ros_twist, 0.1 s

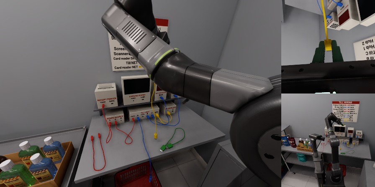R 180 422 1389, 69 23 -69, -31 95 0, 15. Base. Head 60 24. Camera -124 81 1426, 46 79 -41, 86 -51 0

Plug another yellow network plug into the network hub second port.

twist: {linear: {x: 0.006, y: -0.003, z: -0.024}, angular: {x: -0.01, y: 0.02, z: 0.00}}
gripper: {position: 0.000}
cmd_vel: {linear: {x: 0.000, y: 0.000}, angular: {z: 0.00}}
head: {pan: 0.00, tilt: 0.00}
